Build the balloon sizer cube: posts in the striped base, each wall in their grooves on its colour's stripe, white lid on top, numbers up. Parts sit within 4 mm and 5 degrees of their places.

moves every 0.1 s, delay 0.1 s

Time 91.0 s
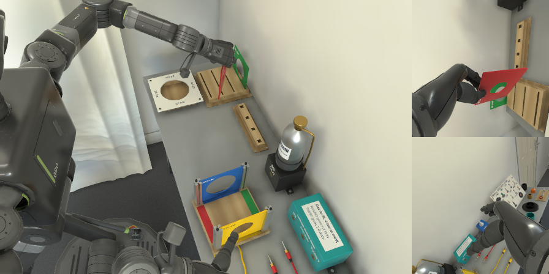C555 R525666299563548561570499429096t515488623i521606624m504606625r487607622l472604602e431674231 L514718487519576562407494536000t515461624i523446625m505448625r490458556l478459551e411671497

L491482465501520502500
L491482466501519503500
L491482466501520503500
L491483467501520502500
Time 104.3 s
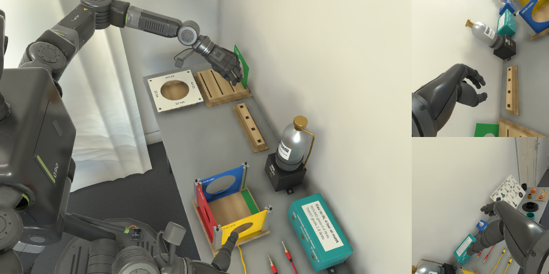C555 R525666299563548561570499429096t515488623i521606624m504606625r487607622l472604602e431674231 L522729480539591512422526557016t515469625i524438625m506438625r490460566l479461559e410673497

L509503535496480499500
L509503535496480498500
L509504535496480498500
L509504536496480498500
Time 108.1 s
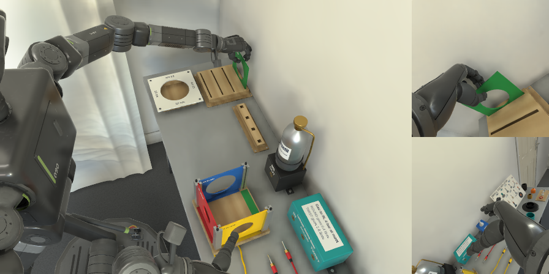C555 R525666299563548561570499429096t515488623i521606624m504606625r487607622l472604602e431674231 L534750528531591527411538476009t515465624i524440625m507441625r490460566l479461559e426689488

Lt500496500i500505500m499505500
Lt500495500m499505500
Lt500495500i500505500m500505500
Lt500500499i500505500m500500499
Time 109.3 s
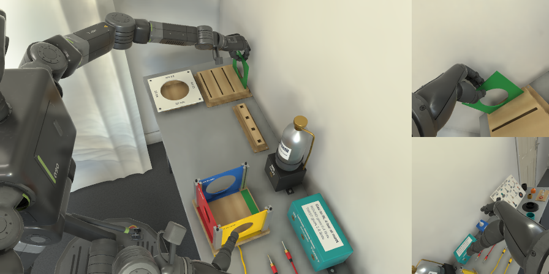C555 R525666299563548561570499429096t515488623i521606624m504606625r487607622l472604602e431674231 L533747528523594525408529474000t515460624i524445625m506446625r490460561l479460555e428685488

L495485498495497516500
L494482496494497516500r500499497l500499498
L492478495495498515500
L490474491496498512500e503483502
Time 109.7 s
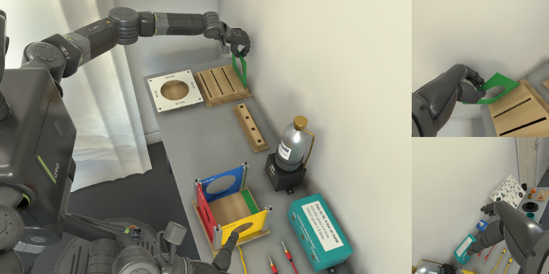C555 R525666299563548561570499429096t515488623i521606624m504606625r487607622l472604602e431674231 L530741526501598518405507469000t515461624i524446625m506446625r490459558l478459552e433680488

L489472485498498507500t501486495m500505498r500499499l500499499e494481508
L490471475e485485511
L492471465500499499500e482489511
L495471456501499496500r499499499
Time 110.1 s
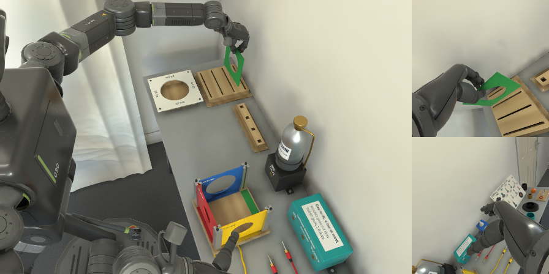C555 R525666299563548561570499429096t515488623i521606624m504606625r487607622l472604602e431674231 L526730517495598517406501467000t515461624i524446625m507446625r490458557l478458551e428674491

L497472450501499495500
L499474447501499495500
L499474447501499495500
L499474447502499494500
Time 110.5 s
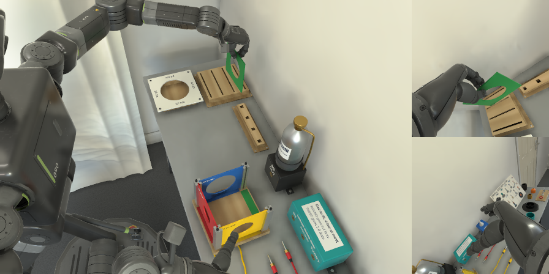C555 R525666299563548561570499429096t515488623i521606624m504606625r487607622l472604602e431674231 L526719496502598519407509465000t515461624i524446625m507446625r490458556l478458551e424671493

L499473447502500494500
L499474446502500495500e513496495
L499474446501499495500
L499475447501499495500
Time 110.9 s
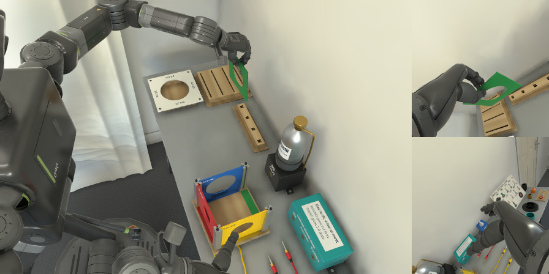C555 R525666299563548561570499429096t515488623i521606624m504606625r487607622l472604602e431674231 L527709474510597522408518465000t515461624i524446625m507446625r490458556l478458551e428670492

L499474446502499495500
L499475446502499495500
L499479446502499495500
L499484445502500494500e531499479
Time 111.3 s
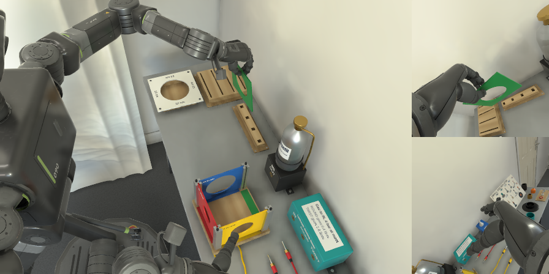C555 R525666299563548561570499429096t515488623i521606624m504606625r487607622l472604602e431674231 L527699452517595525410526464000t515461624i524446625m507446625r490458556l478458551e439671486

L498489444502500494500e533501474
L498494443502499495500e534503471
L498498442502499495500e536505464
L499499441502499495500e535505461
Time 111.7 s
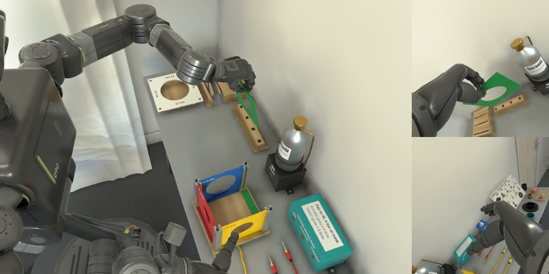C555 R525666299563548561570499429096t515488623i521606624m504606625r487607622l472604602e431674231 L527696429525593528413534464000t515461624i524446625m507446625r490458556l478458551e453672474

L499499442502499494500e533505457
L498499442502499494500e531504453
L498500442502499495500e528504451
L498501442502499495500e525503448
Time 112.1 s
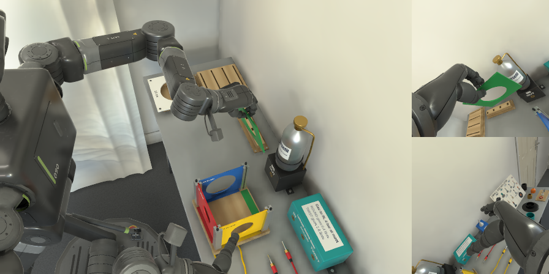C555 R525666298563548561570499429096t515488623i521606624m504606625r487607622l472604602e431674231 L528696405531590531417542464000t515461624i524446625m507446625r490458556l478458551e466674456

L498504443502500494500e521504446
L498508447503500494500e517498448
L498514450502499495500e514491450
L498517458501499495500e509494457
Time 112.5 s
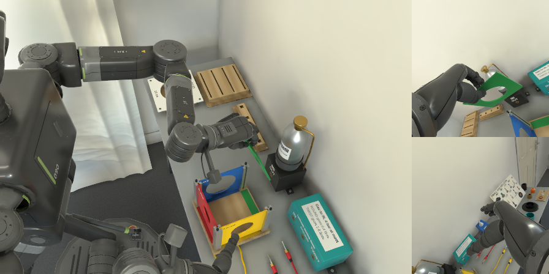C555 R525666298563548561570499429096t515488623i521606624m504606625r487607622l472604602e431674231 L528700382538586535420549465000t515461624i524446625m507446625r490458556l478458551e474673434

L498519467501500496500e504504466
L498517480e501508477
L499513490500500499500
L499507497
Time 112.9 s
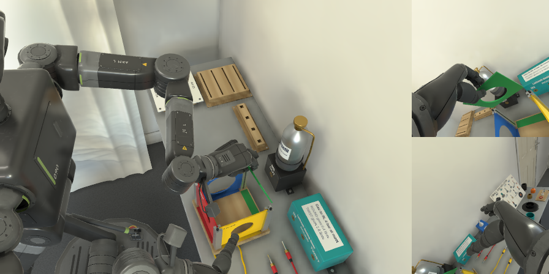C555 R525666298563548561570499429096t515488623i521606624m504606625r487607622l472604602e432674231 L528707372541584536423553465000t515461624i524446625m507446625r490458556l478458551e476675424

Lt500486495i499504499r500499499
hold
hold
hold
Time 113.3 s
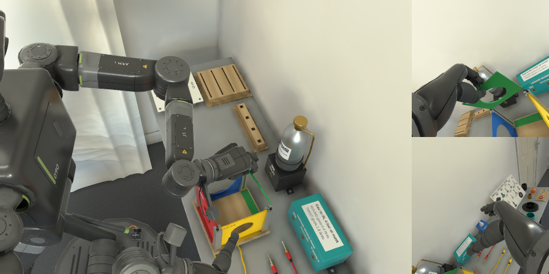C555 R525666298563548561570499429096t515488623i521606624m504606625r487607622l472604602e432674231 L528708371541584536423553465000t515460624i524445625m507446625r490457556l478458551e475676423

hold
L499499502
L498499503
hold
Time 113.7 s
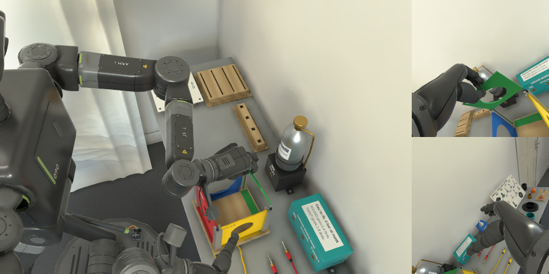C555 R525666298563548561570499429096t515488623i521606624m504606625r487607622l472604602e432674231 L528708372541584536423553465000t515460624i524445625m507446625r490457556l478458551e475676424

hold
hold
Li499505498m499506497l501501501
hold
hold
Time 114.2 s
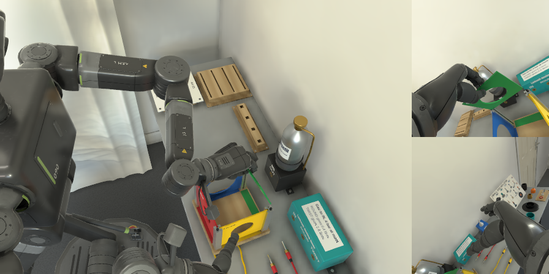C555 R525666298563548561570499429096t515488623i521606624m504606625r487607622l472604602e432674231 L528708372541584536423553465000t515460624i524445625m506446625r490457556l478459551e475676424

Ll501501501
hold
Ll501501501
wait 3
L499500501501502500500
L499501502502504500500
L499502503503505501500
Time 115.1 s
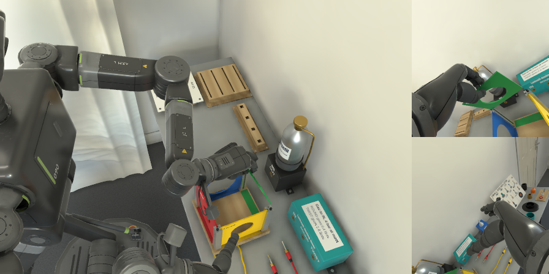C555 R525666298563548561570499429096t515488623i521606624m504606625r487607622l472604602e432674231 L528708372541584536422553467000t515460624i524445625m506446625r490457556l479460552e475676425

L499502503503505501500
L499504502
L499506501
L499506501
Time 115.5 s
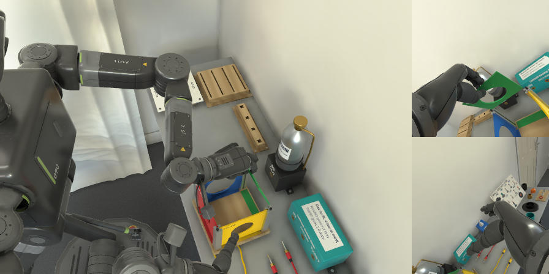C555 R525666298563548561570499429096t515488623i521606624m504606625r487607622l472604602e432674231 L528710372542583537420553473000t515460624i524445625m506446625r490457556l479460552e475676426

L499505501
L498502502
L497501503
L499500502500500501500
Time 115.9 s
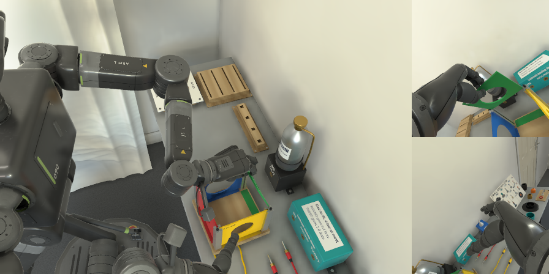C555 R525666298563548561570499429096t515488623i521606624m504606625r487607622l472604602e431674231 L528712373542583537420553473000t515460624i524445625m506446625r490457556l479460552e475677427

L502500502500500503500
L505498501499500505500
L507497502498501507500
L511496504497501511500
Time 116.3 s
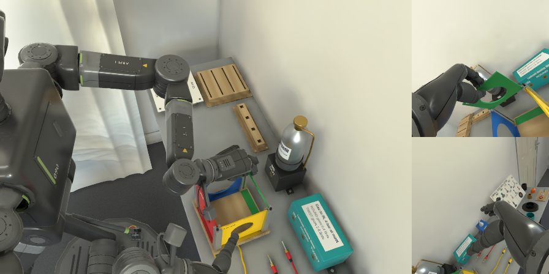C555 R525666298563548561570499429096t515488623i521606624m504606625r487607622l472604602e432674231 L529712373538585536417549472000t515460624i524445625m506446625r490457556l479460552e475677427

L515496506495500514500e501491505
L517496507494500516500
L517498507493500515500
L515499507494500513500
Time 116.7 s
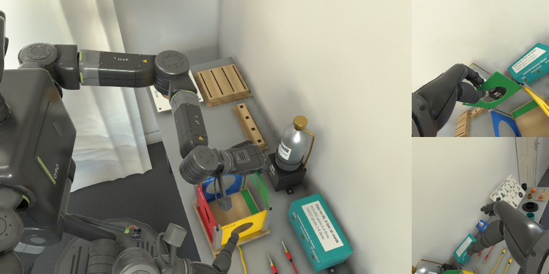C555 R525666298563548561570499429096t515488623i521606624m504606625r487607622l472604602e432674231 L535712375520593529409529470000t515460624i524445625m506446625r490457556l479460552e475674428

L512499506495500511500
L506499504
L501498502499500502500
hold
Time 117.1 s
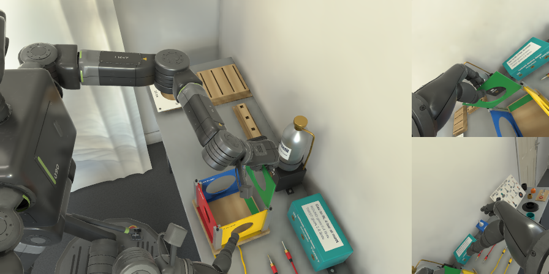C555 R525666298563548561570499429096t515488623i521606624m504606625r487607622l472604602e431674231 L539712376508597524406515469000t515460624i524445625m506446625r490457556l479460552e475673428

hold
L499499501
L499504501
L499512501
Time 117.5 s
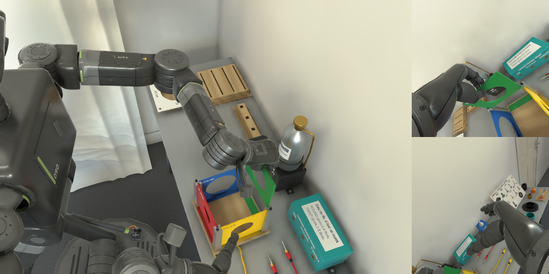C555 R525666298563548561570499429096t515488623i521606624m504606625r487607622l472604602e431674231 L539712376508597524406515468000t515460624i524445625m506446625r490457556l479460552e475674428

L499521501
L499529501
L499534501e497515498
L498537501e497516497
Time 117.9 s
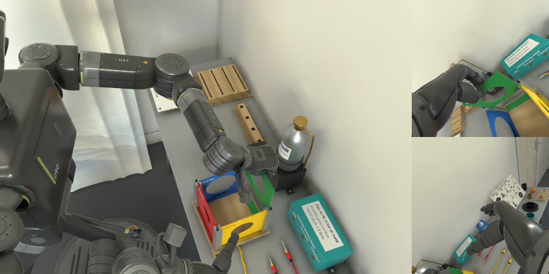C555 R525666298563548561570499429096t515488623i521606624m504606625r487607622l472604602e432674231 L539722376507597524406515468000t515460624i524445625m506446625r490457556l479460552e474679428

L499536501e496517496
L498535501e495517496
L499530501
L499525502
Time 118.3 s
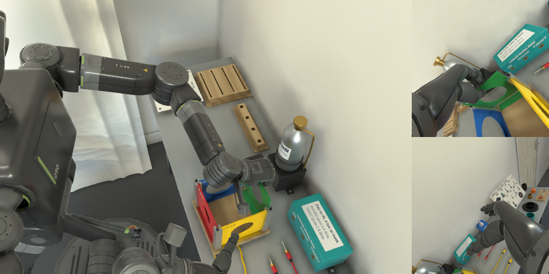C555 R525666298563548561570499429096t515488623i521606624m504606625r487607622l472604602e431674231 L539737376508597524406515468000t515460624i524445625m506446625r490457556l479460552e473686426

L499518501
L499512501
L499508501
L499503501
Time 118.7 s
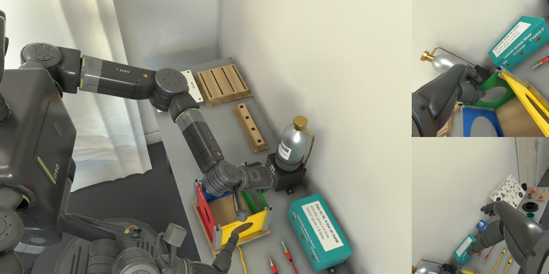C555 R525666298563548561570499429096t515488623i521606624m504606625r487607622l472604602e431674231 L539745377508597524406515468000t515460624i524445625m506446625r490457556l479460552e472689425

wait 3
L499499501t500493498i500502499m500503499l500501501
L499498500t501500500i500501500m500501500l500500501
Lt500501500i500499500m500499500l500499500
L499497500t500501500i500498500m500498500l500499500
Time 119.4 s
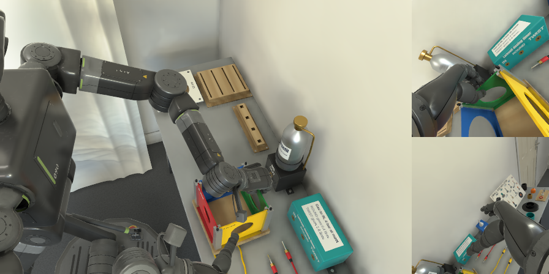C555 R525666298563548561570499429096t515488623i521606624m504606625r487607622l472604602e431674231 L539745376508597524406515468001t515462625i524445625m506446625r490457556l478461553e472689425

L499493500t500501500i500497500m500497500
L498488499t500502500i500497500m500497500
L497482499t500508500i500492500m500492500r500502504l501500502
L495478502t500514500i500487500m500487500r500501503l501500503
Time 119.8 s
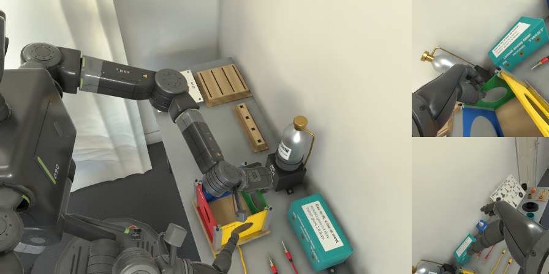C555 R525666298563548561570499429096t515488623i521606624m504606625r487607622l472604602e431674231 L539742376508597524406515468006t515464625i524442625m506443625r490457556l478460553e472688426

L491478510t500518499i500482500m500483500r500502507l501501503
L488481521499500499500t500519499i500481500m500481500r500500504l500500502e500490526
L484487535t500515500i500486500m500485500r500500504l500500502
L480493547499500499500r500500502
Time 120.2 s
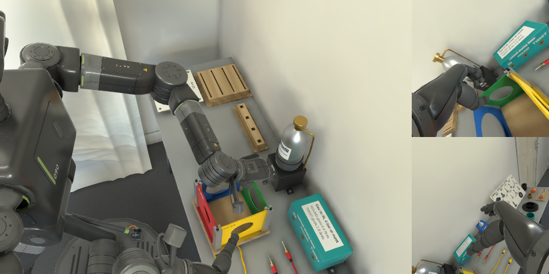C555 R525666298563548561570499429096t515488623i521606624m504606625r487607622l472604602e432674231 L535734381509597523406516468047t515484624i524421625m506422625r490459562l478460556e471684436

L478497553498501499500r500500502l501500502
L477499555498501498500r500500502e477498557
L477499555498500498500r500500502l500500502e474495554
L477499555r500501501l500500501e470494552
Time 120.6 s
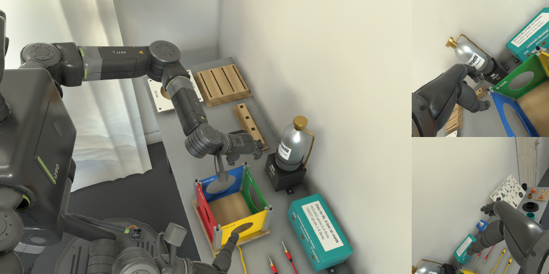C555 R525666299563548561570499429096t515488623i521606624m504606625r487607622l472604602e431674231 L526733402512597521407518469058t515490625i524417625m506417625r490459565l479460558e462684459

L477499555499500499500r500501501e465494550
L478499555498500499500e461493547
L477500556498500499500e456491546
L477501556498500499500e453489543
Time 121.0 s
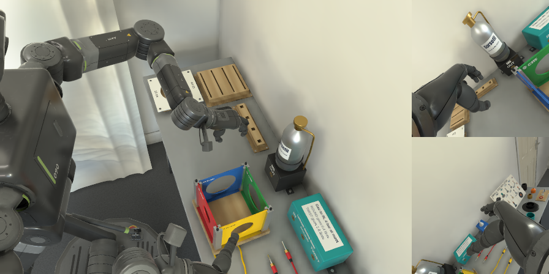C555 R525666298563548562570499429096t515488623i521606624m504606625r487607622l472604602e431674231 L517733424514597518407519469058t515490625i524417625m506417625r490460566l478460559e446681479

L478503555498500498500e451487538
L478506555498500498500
L478510553
L478514553499500498500
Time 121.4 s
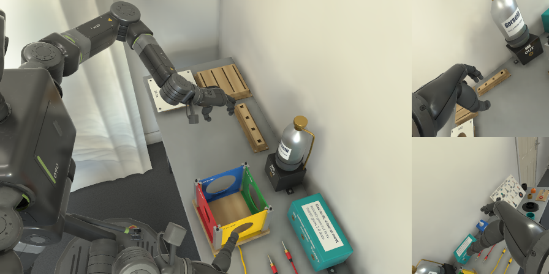C555 R525666299563548561570499429096t515488623i521606624m504606625r487607622l472604602e431674231 L508735446516597516407521468059t515490625i524417625m506417625r490460566l478460559e425676492

L479517553498500498500
L479518553498501498500
L479518552498501498500
L478519552
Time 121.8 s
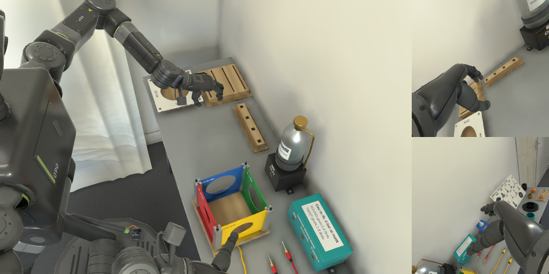C555 R525666299563548561570499429096t515488623i521606624m504606625r487607622l472604602e431674231 L499742468519597514408522469059t515490625i524417625m506417625r490460566l478460559e406670498

L479519551498500498500
L480519551498500498500
L480518551498500498500
L480518551499500498500
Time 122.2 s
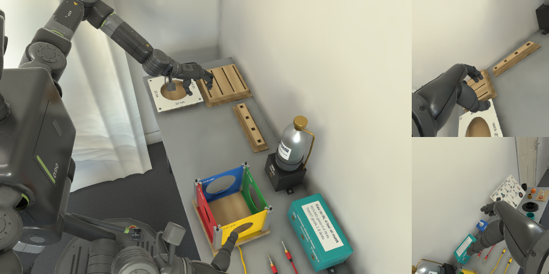C555 R525666299563548561570499429096t515488623i521606624m504606625r487607622l472604602e431674231 L490750489521597511408524469059t515490625i524417625m506417625r490460566l478460559e395665499

L481520549499500498500
L483521545499500498500
L487521536499500499500
L492519527499500500500
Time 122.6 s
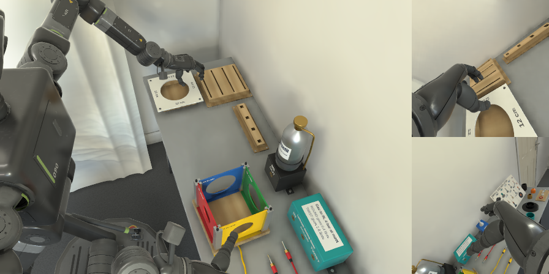C555 R525666299563548561570499429096t515488623i521606624m504606625r487607622l472604602e431674231 L482759509524597509409526468059t515490625i524417625m506417625r490460566l478460559e393664499

L497515515
L500510507
L501505501
L501501499500500499500
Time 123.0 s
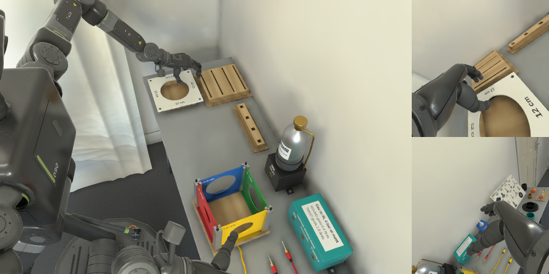C555 R525666299563548561570499429096t515488623i521606624m504606625r487607622l472604602e431674231 L481765514524597508409525468059t515490625i524417625m506417625r490460566l478460559e395667499

hold
hold
hold
L500499500
L501501500t500497500i500503500m500503500
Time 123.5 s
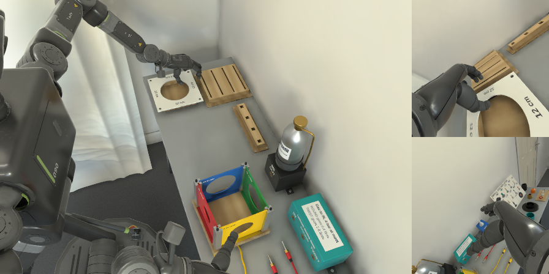C555 R525666299563548561570499429096t515488623i521606624m504606625r487607622l472604602e431674231 L481765514525597508409526468059t515490625i524417625m506417625r490460566l478460559e395667499

L503508501t500495500i500506500m500505500
L506517501
L506520501t500496500i500505500m500505500
L505519501t500496500i500505500m500505500e514512497
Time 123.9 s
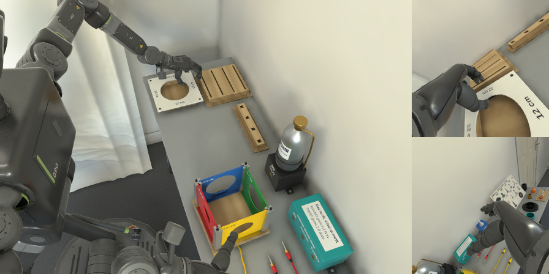C555 R525666299563548561570499429096t515488623i521606624m504606625r487607622l472604602e431674231 L482770515525597508409526468049t515486625i524422625m506421625r490460566l478460559e399671499

L504513501t500496500m500505500
L503508500t500496500i500505500m500505500
Lt500496500i500504500m500505500
Lt500495500i500504500m500505500
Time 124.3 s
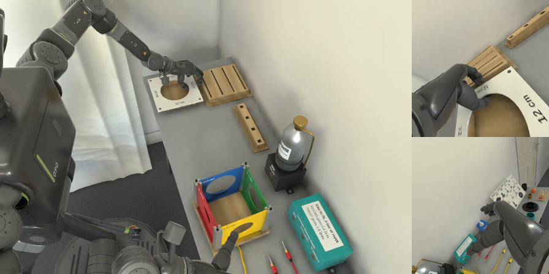C555 R525666299563548561570499429096t515488623i521606624m504606625r487607622l472604602e431674231 L484775515525597508409526468039t515482625i524428625m506427625r490460566l478460559e402674498

L500499500t500495500i500504500m500505500
Lt500495500i500504500m500505500
Lt500495500i500504500m500505500
L500499499t500499500i499500500m500501500
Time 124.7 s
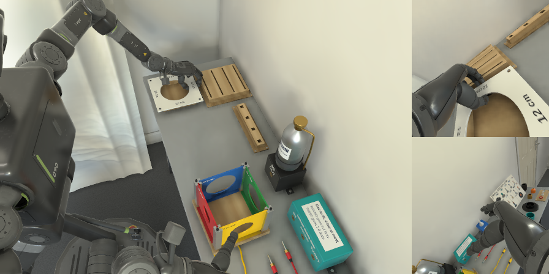C555 R525666299563548561570499429096t515488623i521606624m504606625r487607622l472604602e431674231 L484775515525597508409526468030t515477625i524432625m506432625r490460566l478460559e402674498

Lt500493499i499502500m500502499r500500499
Lt501488497i499504499m500505498r500500497l501500498
Lt501485496i500507498m500507497
Lr500500497l501500497
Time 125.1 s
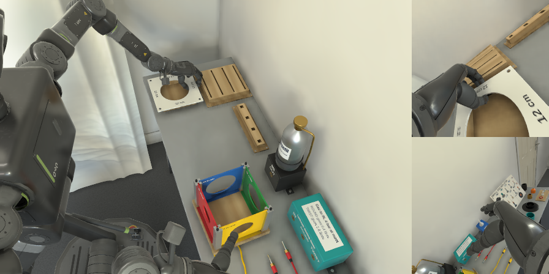C555 R525666299563548561570499429096t515488623i521606624m504606625r487607622l472604602e431674231 L484775515525597508409526468028t515475624i523432625m506432625r490460564l479460558e402674498

Lt501486496i499508498m500509497r500500497
Lt501486497l501500498
Lr500500497l500500498
Ll500500498
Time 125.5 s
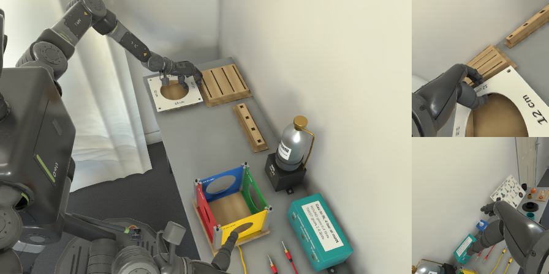C555 R525666299563548561570499429096t515488623i521606624m504606625r487607622l472604602e431674231 L484775515525596508409526468026t515475624i523433625m507433625r490460561l479460555e402674498

hold
L500498500i500506499m499507498r500499497l500499498
L500492500
L500484499
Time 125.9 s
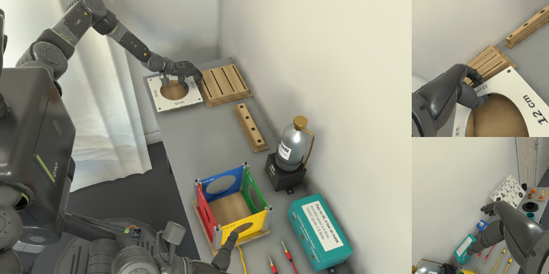C555 R525666299563548561570499429096t515488623i521606624m504606625r487607622l472604602e431674231 L484775515525596508409526468027t515475624i524433625m506433625r490459558l478460553e402673498

L501477495r500499499l500499499
L503473488
L505472478
L507473468r499499499l500499499
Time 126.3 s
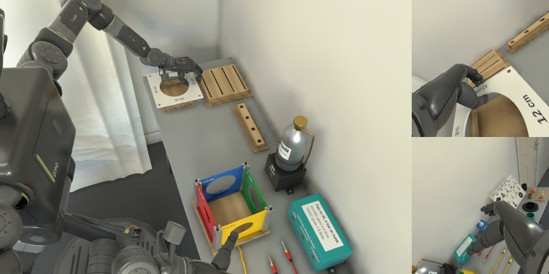C555 R525666299563548561570499429096t515488623i521606624m504606625r487607622l472604602e431674231 L485766513525596509409526468026t515475624i524433625m506433625r490458557l478459552e398667499

L509474458500499500500
L510474451
L510475449
L510475448500500501500
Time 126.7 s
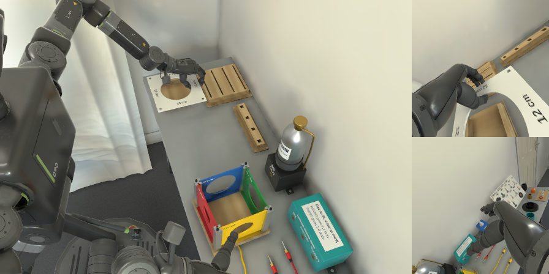C555 R525666299563548561570499429096t515488623i521606624m504606625r487607622l472604602e431674231 L489755495525596509409527467026t515475624i524433625m506433625r490458556l478458551e396665499

L511475448
L512474448
L511475448500499500500
L511475448
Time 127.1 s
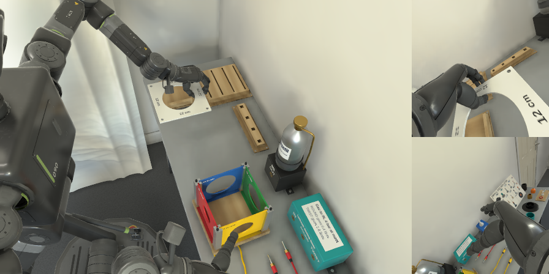C555 R525666299563548561570499429096t515488623i521606624m504606625r487607622l472604602e431674231 L493745474525596509409526467026t515475624i524433625m506433625r489458556l478458551e401668499

L511475447e531508495
L512476448
L513478448
L513482448499499501500
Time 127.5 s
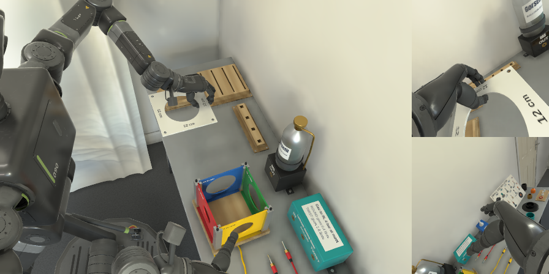C555 R525666299563548561570499429096t515488623i521606624m504606625r487607622l472604602e431674231 L498735453525596509410527466026t515475624i524433625m506433625r489458556l478458551e416672496

L515486447
L517490446e554513472
L519495446e555512466
L520497446500499500500e553513461
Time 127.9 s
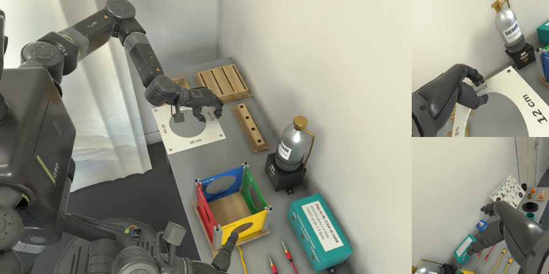C555 R525666299563548561570499429096t515488623i521606624m504606625r487607622l472604602e431674231 L505731431524597509410526465026t515475624i524433625m506433625r489458556l478458551e437677486

L520499446e549514456
L520499447e543512455
L520499447e539510452
L521499446500499500500e536508450
